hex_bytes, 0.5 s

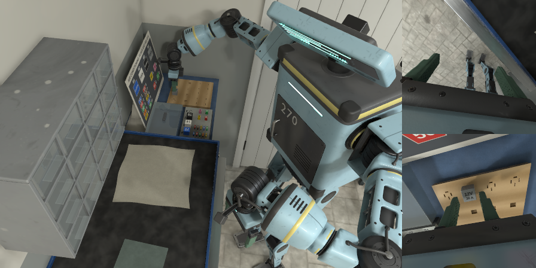R -87 1049 1318, 1 100 0, 11 0 99, 40. L 149 847 434, 0 100 0, -41 0 91, 110. Base. Camera 1098, 3 73 68, 100 -5 0

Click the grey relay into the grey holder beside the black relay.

8047FF86F800800800A36800800800800800800000800800800
